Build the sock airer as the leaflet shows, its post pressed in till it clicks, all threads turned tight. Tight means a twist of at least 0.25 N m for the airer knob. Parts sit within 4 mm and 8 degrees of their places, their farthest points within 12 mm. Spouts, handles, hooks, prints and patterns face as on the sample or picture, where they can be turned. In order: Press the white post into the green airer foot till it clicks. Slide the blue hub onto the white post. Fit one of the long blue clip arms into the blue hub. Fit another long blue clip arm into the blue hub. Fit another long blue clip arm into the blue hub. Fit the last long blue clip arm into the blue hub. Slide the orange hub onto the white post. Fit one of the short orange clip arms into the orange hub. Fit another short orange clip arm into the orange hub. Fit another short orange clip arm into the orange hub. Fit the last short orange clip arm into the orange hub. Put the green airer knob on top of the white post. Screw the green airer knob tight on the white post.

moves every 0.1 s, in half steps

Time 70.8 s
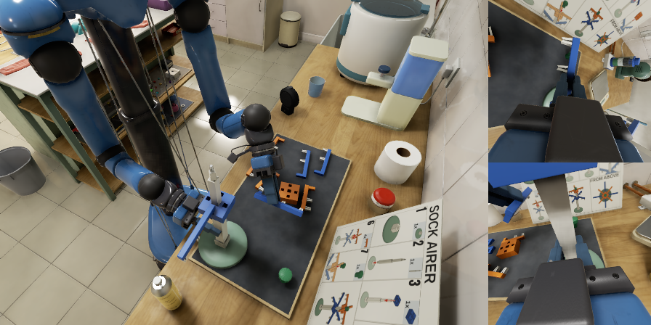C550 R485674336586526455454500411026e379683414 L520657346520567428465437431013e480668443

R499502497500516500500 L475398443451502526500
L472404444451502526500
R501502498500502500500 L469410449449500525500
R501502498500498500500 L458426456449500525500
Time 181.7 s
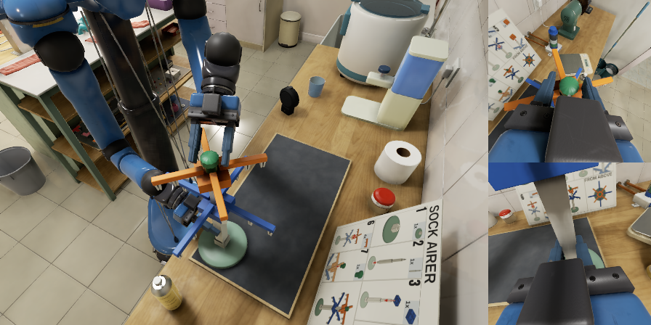C550 R485674336583527452450500413026e384682419 L483602334488553416401501514053e477637426

L509500499500418500500
L510500501500418500500
L509498503500418500500
L509498505502418501500
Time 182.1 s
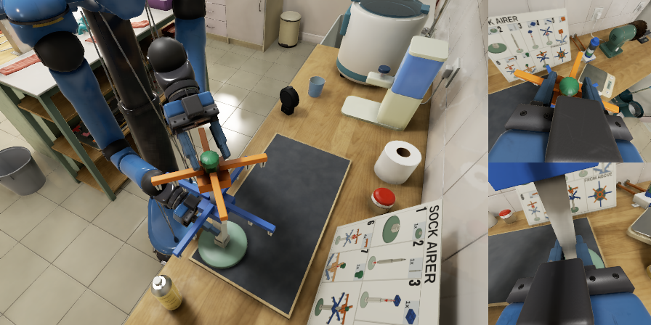C550 R485674336584527452450500413026e384682419 L485602334545553428415500447053e459637422

L507500504503420499500
L506500506501420498500
L504500508500422500500
L504498508502428501500
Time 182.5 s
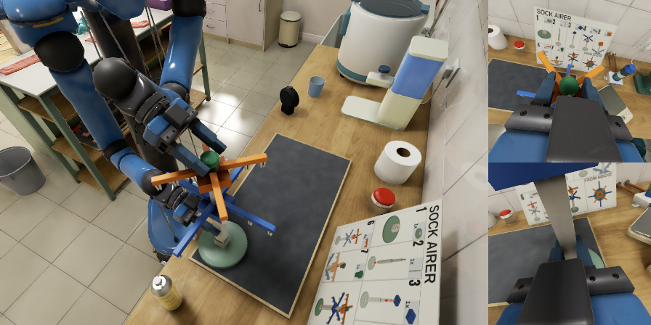C550 R485674336584527452450500413026e384682419 L486602336578553467460500408053e447625417

L504498508502438501500
L502498507500448500476
L501500504500460500500
L501500504500472500500
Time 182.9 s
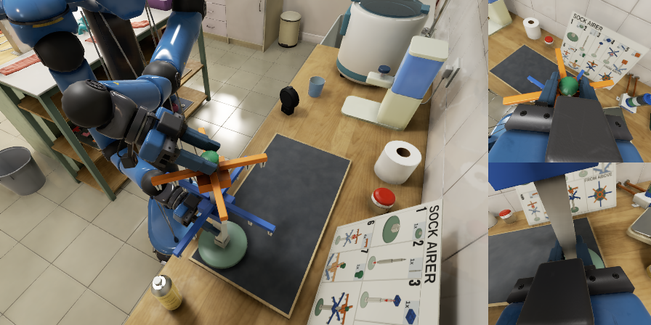C550 R485674336584527452450500413026e383682419 L487601337585553497496501400036e445604412

L501500503500484500500
hold
L502500501500506500500
L503500499500516500493
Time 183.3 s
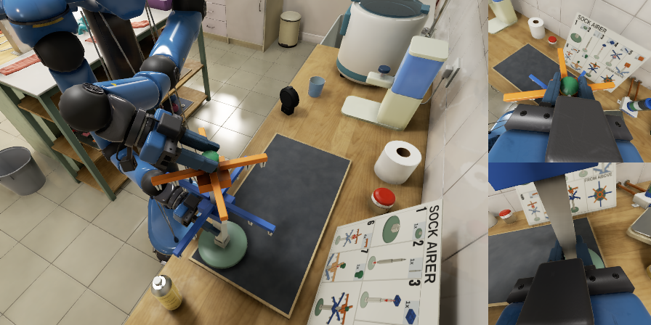C550 R485674336584527452450500413026e383682419 L487601337585553498497500400035e445600411

L501500496500526500504
L501500496500538500500
L501502496500550500500
L500502494500560500500
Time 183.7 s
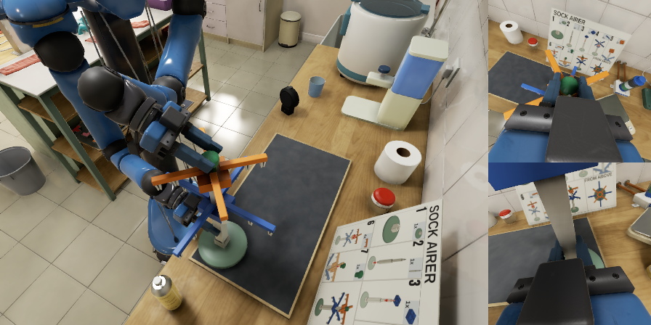C550 R485674336584527452450500413026e384682419 L486601336579553471465500406035e445618415

L498502493500566500500
L498502493500570500500
L498502493500570500500
L496502492500570500500
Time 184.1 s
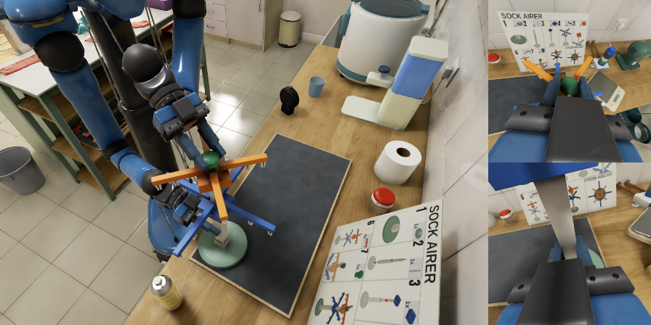C550 R485674336583527452450500413026e384682419 L486601335554553434422500437035e453633420

L496502494500570500500
L496502494500572500500
L494502494500572500500
L493502496500570500500
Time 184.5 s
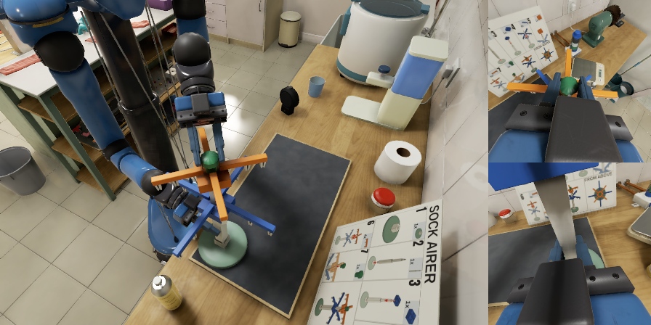C550 R485674336583527452450500413026e384682419 L484601334512553416401501486035e467638424

L492502497500572500500
L492502497500572500500
L492502499500570500500
L494502500500570500500
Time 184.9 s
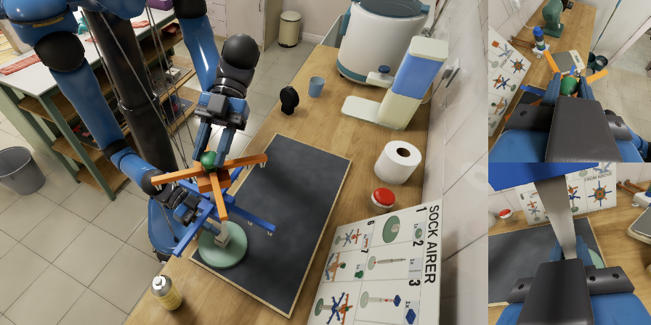C550 R485674336583528452450500413026e384682419 L482601334466553422408501540035e482634426

L493502502500572500500
L493502502500570500500
L495502503500568500500
L495502503500560500500
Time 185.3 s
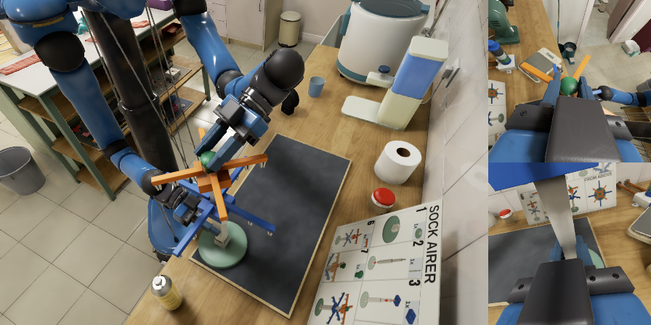C550 R485674336583528452450500413026e384682419 L481601335431553451442500581035e492619423

L497502503500550500500
L497502501500540500500
L497502501500530500500
L497500501500516500500
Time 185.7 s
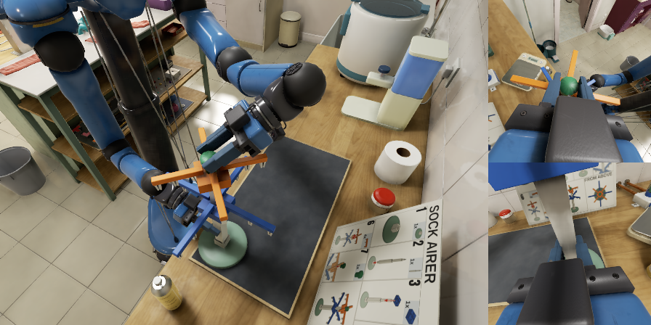C550 R485674336583527452450500413026e384682419 L481602336420553472467501594035e494599420

L500500500500506500500
hold
hold
L498500499500498500518
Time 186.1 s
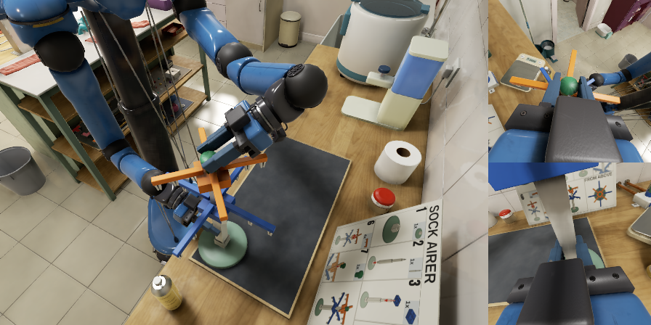C550 R485674336583527452450500413026e384682419 L481602336420553473468501595035e494596420

L499500497500496500500
L501500498500488500500
L501502496500480500500
L503502497500468500500
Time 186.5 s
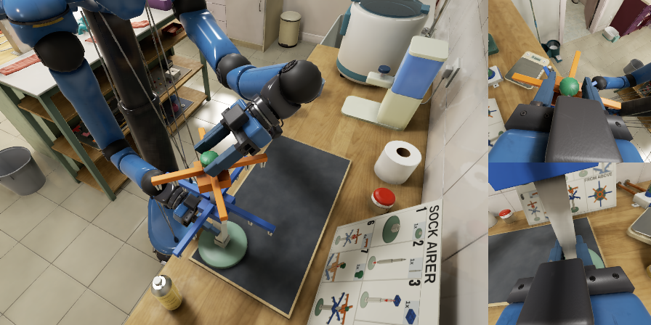C550 R485674336583527452450500413026e384682419 L480602335424553463457501590053e494604421

L503500497500456500500
L503500497500446500500
L504498495500436500500
L506498494500430500500
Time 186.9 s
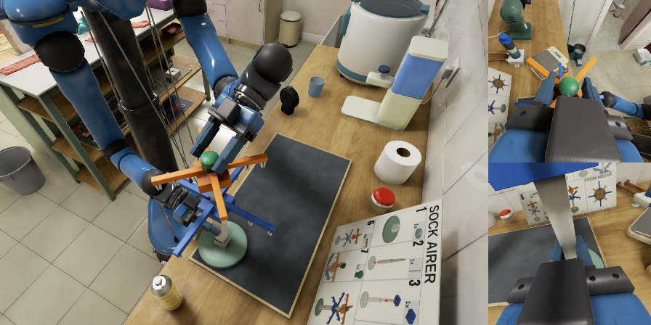C550 R485674336583527452450500413026e383682419 L481602334448554434422501562053e490624424

L508498496500424500500
L510500497499420502500
L510500497497420501500
L509498499500420500500
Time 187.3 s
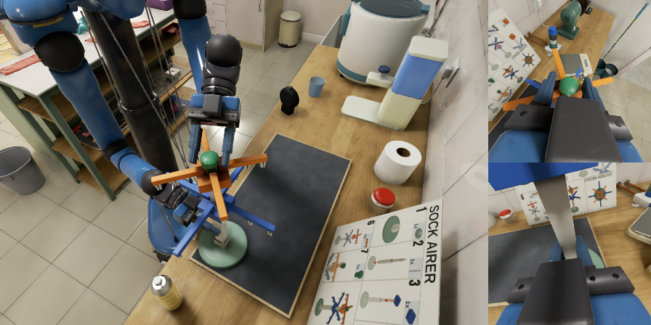C550 R485674336584527452450500413026e384682419 L483602334495553415400500507053e477637426

L508498501501418498500
L510500501501418498500
L510500501500418500500
L509498503502418501500
